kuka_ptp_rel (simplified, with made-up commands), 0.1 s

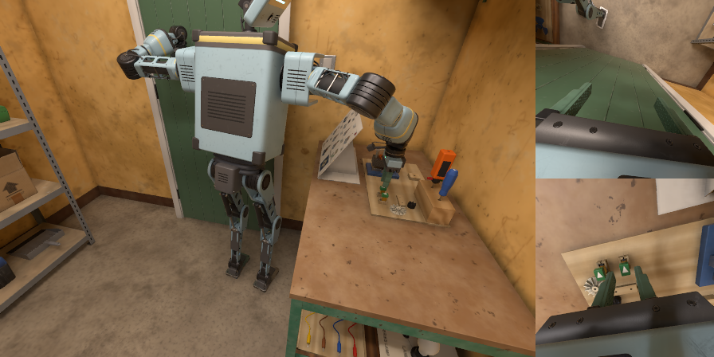R joints 96 135 -118 115 -100 59 -121, 40 -616 80, 0 1 -100, 98 21 0, 34. L joints 106 113 -65 127 -74 113 -148, 191 515 368, 1 0 -100, -26 96 0, 110. Torso joints 500. Base. Camera -931 -560 602, 77 37 -52, 45 -90 1

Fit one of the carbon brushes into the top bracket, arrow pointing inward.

R: PTP_REL {A1 0.83, A2 -0.39, A3 -1.40, A4 -0.59, A5 -0.71, A6 -0.57, A7 0.21}
L: PTP_REL {A1 -0.03, A2 0.01, A3 -0.06, A4 -0.02, A5 -0.04, A6 -0.04, A7 -0.04}
